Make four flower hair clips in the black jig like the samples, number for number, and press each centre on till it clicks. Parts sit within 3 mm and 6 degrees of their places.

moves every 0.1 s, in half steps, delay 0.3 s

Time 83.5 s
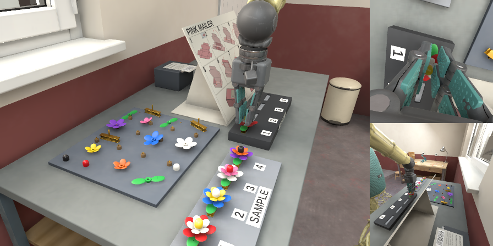C529 R541584414500600500413500550012e598460498

R500504500
R500508500e496506502
R500512498e492508500
R500520498e490508499
R500524500e490510499
R500524500e490510501
Re490512503
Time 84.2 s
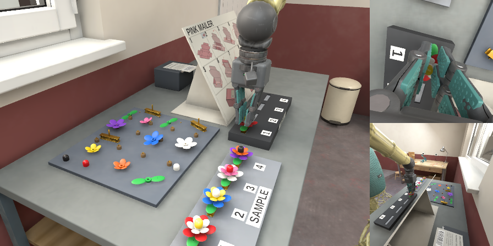C529 R541584414500600500413500550012e597461498

hold
R500516500
R500506500
R500500500
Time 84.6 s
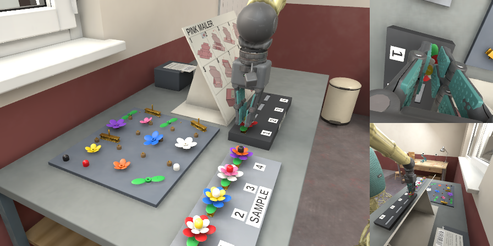C529 R541584414500600501413500550012e596461497

R500494500
hold
hold
hold
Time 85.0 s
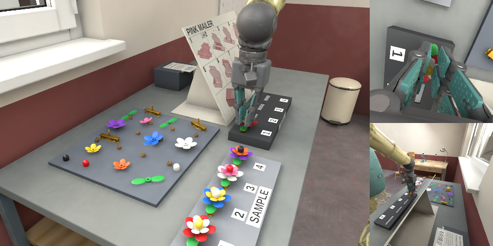C529 R541584414500600500413500550012e597461498

R500502500
R500504500500500500510
hold
hold
hold
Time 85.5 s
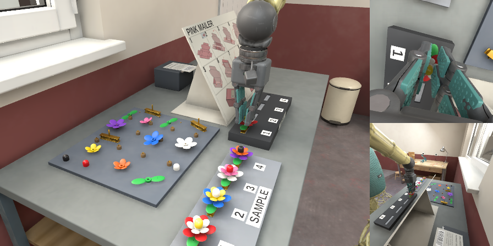C529 R541584414500600500413500550012e598461498

R500498498
R500484498
R496470500500502500505e514494503
R482464499500508500500e510492499
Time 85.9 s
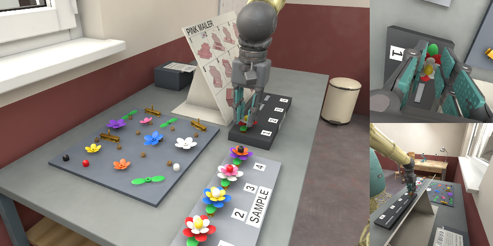C529 R541584414500600500413500550023e598461498

R462466496500516500500e499490488
R438474495500526500500e481488475
R422482494500534500500e466490464
R414490493502538500500e456494460
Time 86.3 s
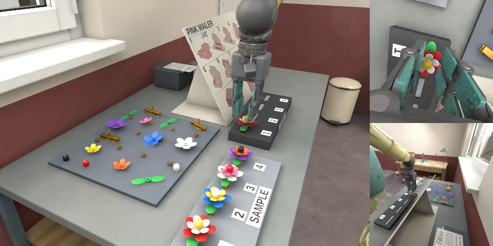C529 R540579414500600499415500552028e600459498

R410498493500540500500e452500457
R408500493500538500500e450500455
R410500493500538502500e450502455
R410500493500538502500e452504455
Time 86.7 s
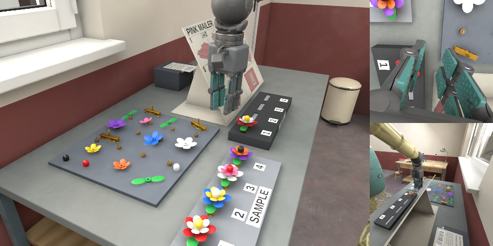C529 R524575412500600500429500570028e593457491

R410500493500538502500e453508453
R408500493500538502500e453510453
R410500493500538500500e453512451
R410498493502538500500e453514451
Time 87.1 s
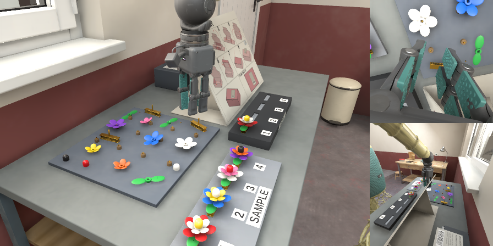C529 R505575411501600500452501588028e583458482

R410500493502538502500e453518451
R410502493500538502500e453520451
R412506493500540502500e453526451
R414514495500538502500
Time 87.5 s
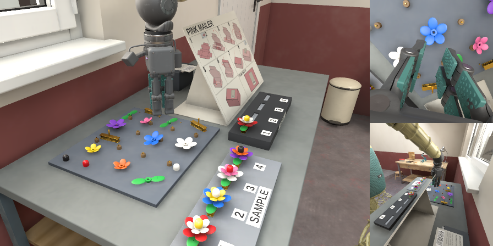C529 R485575409501600500479500598028e572461471

R420524496500538502500
R438536497500538502500
R458542496502536502500
R480538499502530502500
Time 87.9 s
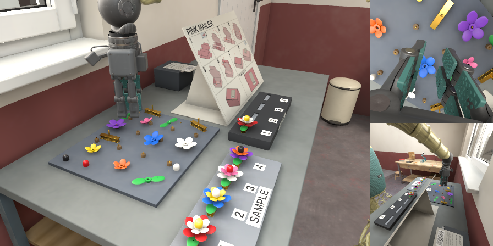C529 R466576408501600500508500600028e562467460

R492528498500522502500e488512491
R500514502500512500500
hold
hold
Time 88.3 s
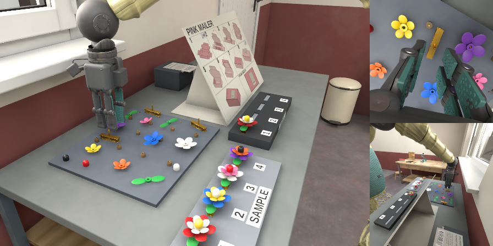C529 R456584407500600500533500594028e554473452

hold
R498506500500500502493
R498516502
R498526502500498500500
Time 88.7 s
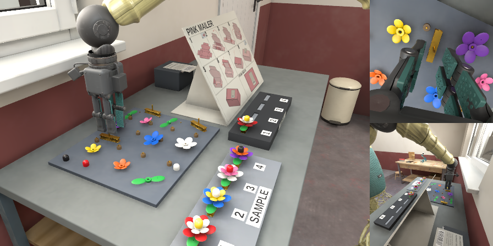C529 R456586407500600500538500592028e554474452

R498530500
R500530500
R500524500
hold
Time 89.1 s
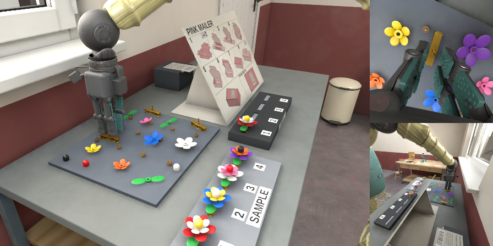C529 R455589407500600500538500593021e553475452

R500502498
R502500498500500500489
hold
R500498500
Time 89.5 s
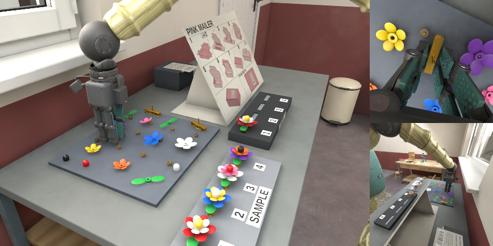C529 R455594407500600500537500593021e551478451

hold
hold
R500500500500500500497
hold
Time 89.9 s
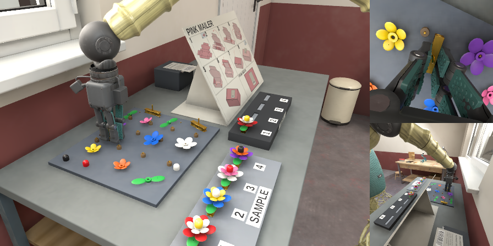C529 R455594407500600500537500593012e551477451

hold
hold
R500484498
R500468498
R500444498e516478507
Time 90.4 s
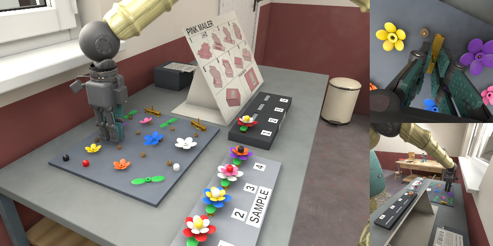C529 R455594407500600500537500593012e551477451

R502430500e522472509
R512432503500496500500e526466509
R524444501500490500500e527466514
R550462501500480500500e537464528
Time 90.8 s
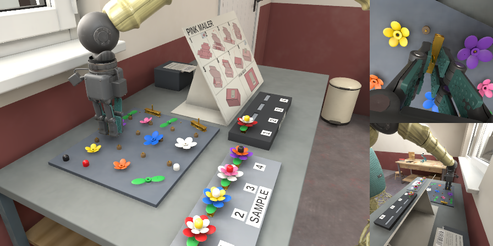C529 R455587407500600500537500593012e553475452

R574474500500470500500e546460541
R590484501500466500500e551462547
R598492501500464498500e553466549
R600500504500464498500e551470549
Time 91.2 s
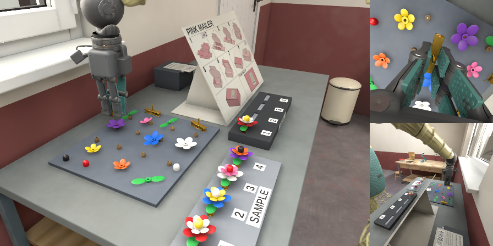C529 R461575408500600500530500595012e560467456

R600500504500462498500e553474551
R602500508500462498500e553478551
R600500512500464498500e555484553
R599500518500464498500e557488555
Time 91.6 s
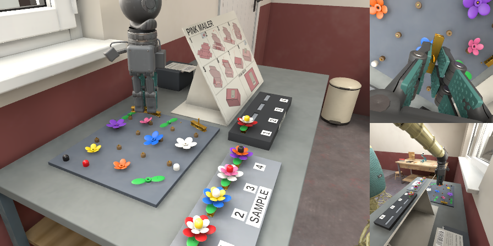C529 R481573408499600500504500600012e571459466

R599500522500462498500e559492557
R597500527500462498500e561496561
R592500533500464498500e563502564
R592502539500464498500e566506568
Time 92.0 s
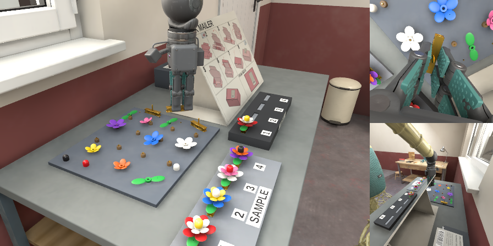C529 R502573411499600500477500597012e583455477

R590502545500464498500e570512570
R588500547500462500500e576518570
R587502549502462500500e578524570
R587508549502464498500
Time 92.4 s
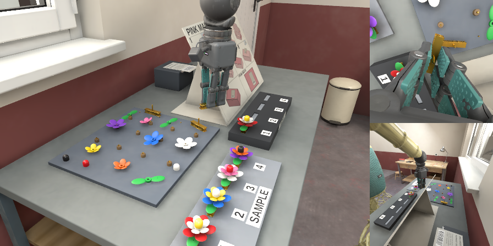C529 R523573418500600500451500587012e597454491

R584516547500464498500
R568528538500464498500
R550538529502464498500e532540544
R527538516502472498500
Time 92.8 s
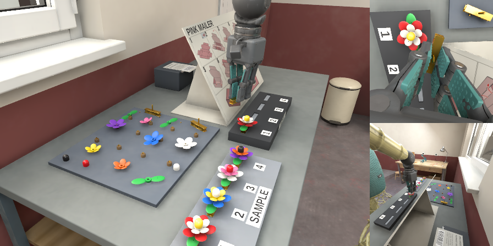C529 R541574429499600500429500571012e614459507

R512530507500480498500
R504516502
hold
R500500498
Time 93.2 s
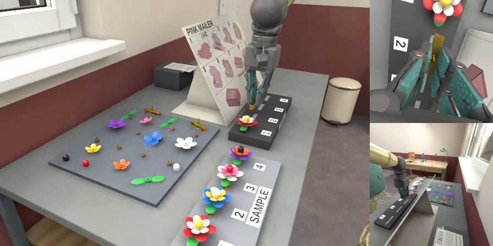C529 R553581435500600500414500551012e622467516

hold
hold
hold
R502508504
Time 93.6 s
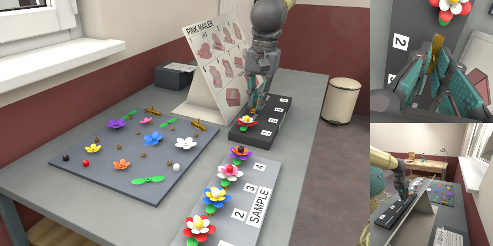C529 R553583435500600499412500547012e621468517

R502518508500498500500
R502524508
R502522506
R502516502
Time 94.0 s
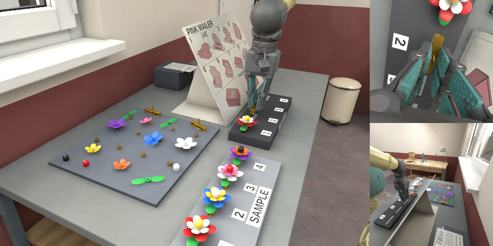C529 R553584436500600500412500547012e621468517

R502512498
R500508498
R500506500
R500506500
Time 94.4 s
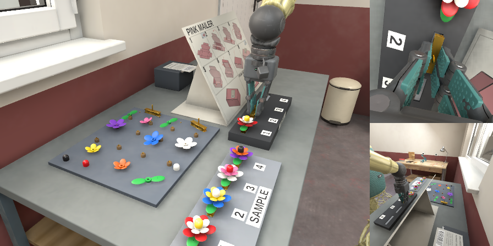C529 R554589437500600499411500546012e620470517

hold
hold
hold
R500500500
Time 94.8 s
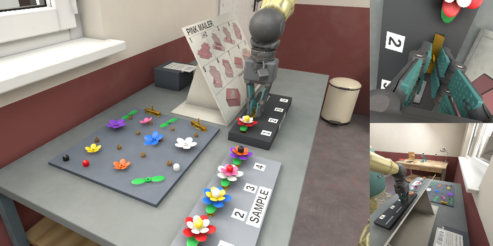C529 R554590437500600499411500547012e619470517

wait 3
R500500498502500500508
Re498504502
hold
hold
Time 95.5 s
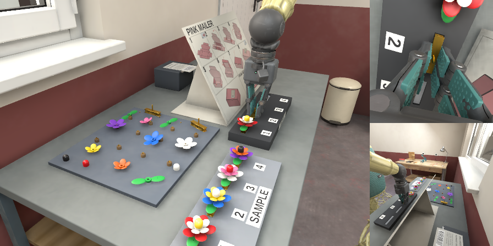C529 R554590437500600500412500547012e619470517

R500492500
R500478498
R498462498
R498448498
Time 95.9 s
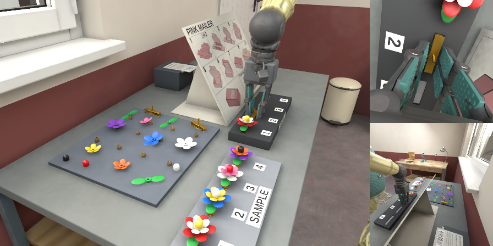C529 R554590437500600500411500547020e618471517

R488444491500500500511
R471450480e493480486
R448464467
R429480452
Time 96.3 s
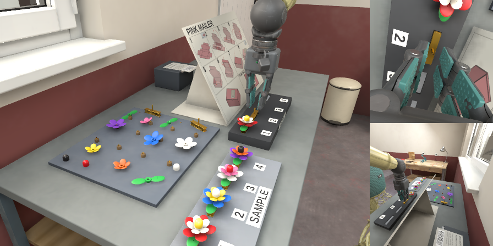C529 R553582437500600500411500547020e622468517

R417490443
R413496441500502500500e413486443
R413500445498504502500
R411502449498508502500
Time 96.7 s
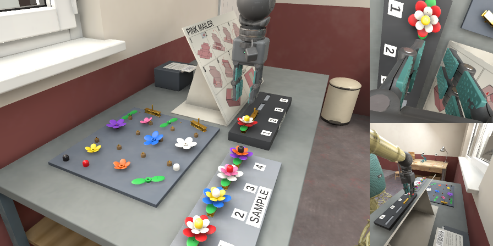C529 R541575429500600500411500546031e615463510

R406500459500510502500e427500446
R402498469500510502500e432510454
R402500493500510502500e444516467
R405502519498510500500e457522482
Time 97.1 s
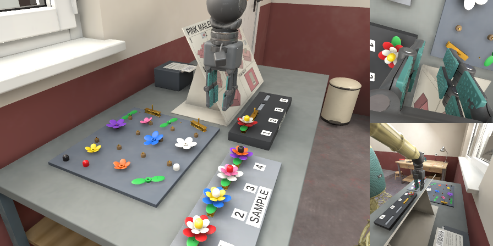C529 R522575417501600500413500550031e597460496

R412504541500510502500e470526494
R421512556500510502500e478530505
R435524556500510502500e480530507
R451540545500510502500e478530505
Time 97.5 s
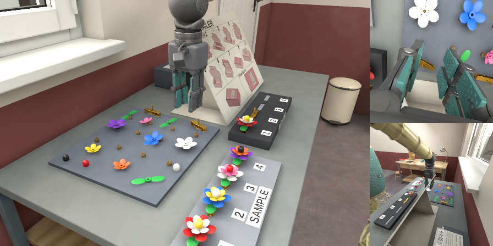C529 R501575417501600500417501556031e584463488

R470546526502508502500e478526501
R487540513502506502500e484518499
R498526504500504502500e492508498
R500512502e496502498
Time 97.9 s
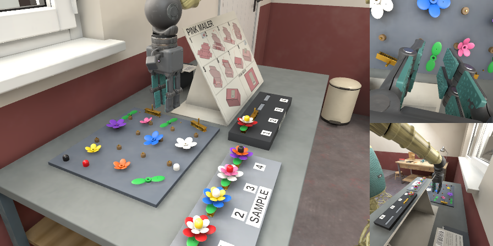C529 R489581427501600499422501562031e578470489

R500502500e498500500
hold
hold
Re499488486
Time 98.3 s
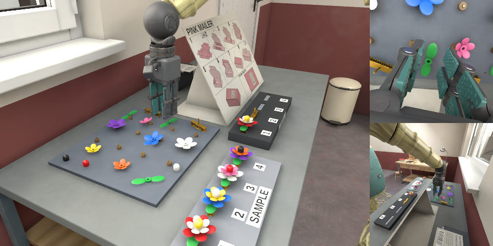C529 R488586428500600500423500564031e576472488

R502500498e498468466
Re499454452
Re497450444
Re497452442
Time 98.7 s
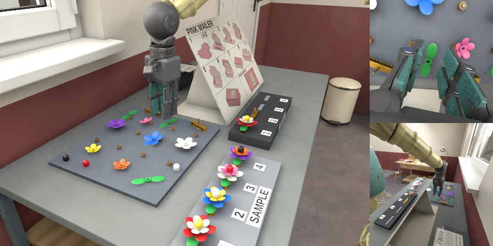C529 R488586428500600500423500564031e576471488

Re495456442
Re495460440
Re497468450
hold
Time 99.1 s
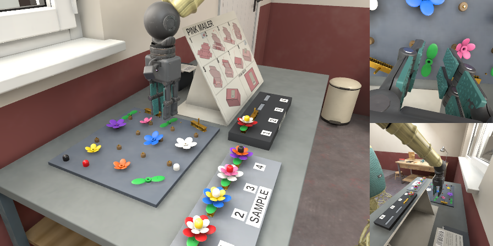C529 R488586428500600500423500564031e576461477

hold
hold
hold
hold
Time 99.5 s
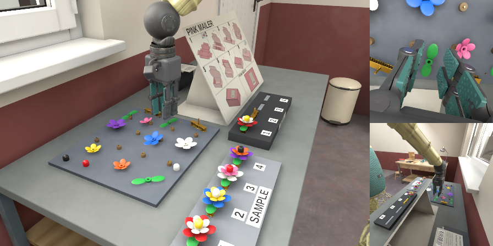C529 R488586428500600500423500564031e576455467

R498508498500500500494
R498518498
R498528500
R500534500
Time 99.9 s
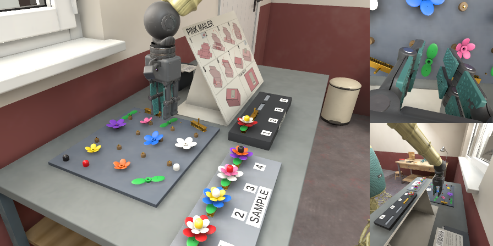C529 R488586428500600500423500564031e576455467

R500532500
R500526500
R500518498
R502512498
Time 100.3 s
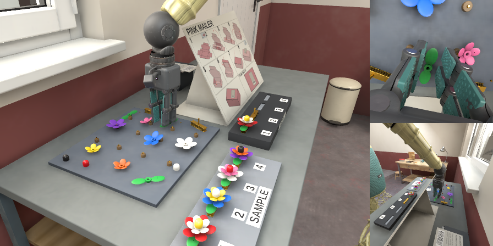C529 R488592428500600500423500564025e573457467

hold
hold
R500506498500500500490
hold
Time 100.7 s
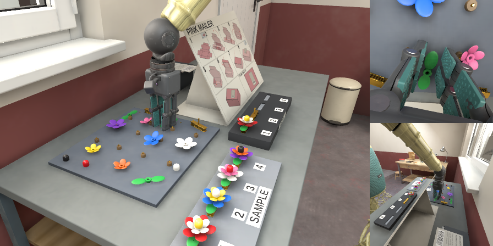C529 R487595428499600500423500564025e571459466

hold
R500506500
hold
hold
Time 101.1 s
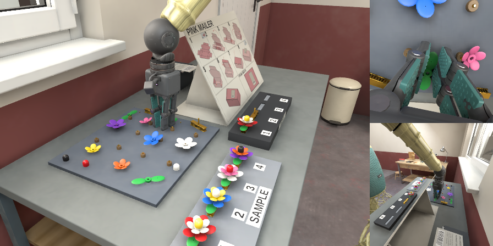C529 R487595427500600500423500564016e571459465

hold
R500490500
R500470500
R500440500
R502420498
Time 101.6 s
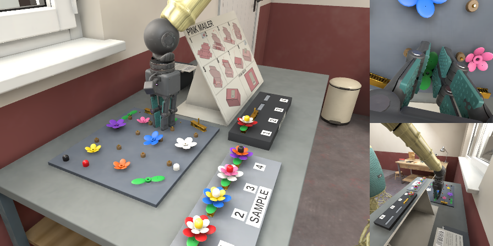C529 R487595427500600500423500564016e571459465

R509424488500498500500
R519442475500496498500e530472502
R539462452500492498500
R558476433500490500500
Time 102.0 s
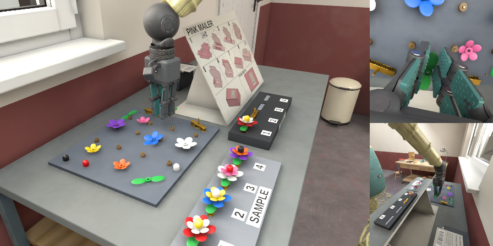C529 R488584427499600500423500564016e576454466

R576488430500490500500
R585494441500490500500
R598500469500488498500e546468505
R608500498500488498500
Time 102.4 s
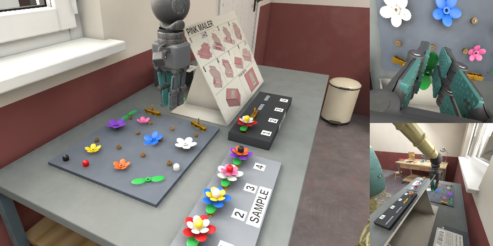C529 R495575418500600500420500560016e582447464

R609500522498490500500
R606500536498492500500
R604502544e578480546
R604504548e578484544
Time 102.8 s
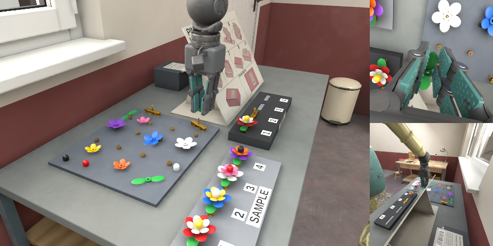C529 R516575411500600501415499553016e592439463

R596512545e568488536
R584520539e551492525
R555528527e523498513
R529528516
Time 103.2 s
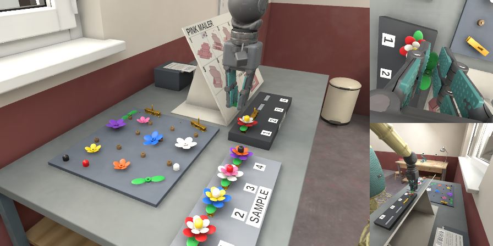C529 R538575420499600499413499550016e609434472

R510518505
R502506500
hold
hold
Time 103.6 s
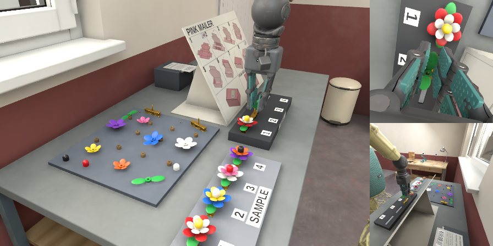C529 R551580427499600499413500550016e616433476

hold
hold
hold
R495502510
R493506518500498500500
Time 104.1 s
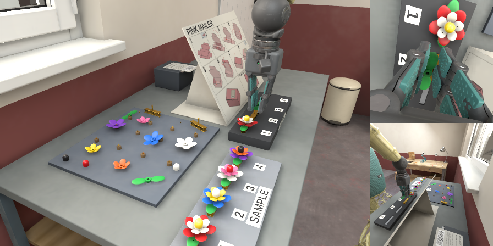C529 R552581427500600500413500550016e615433475

R493508518
R495506514
R498506506
R500506502
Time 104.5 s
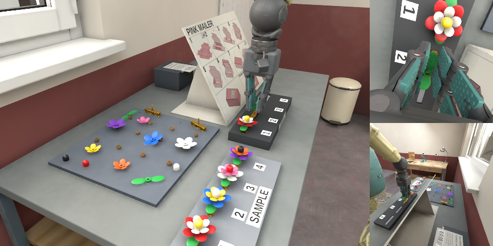C529 R551582429500600499413500549016e615433476

R500506500
R500506498
R500506498
R500508500
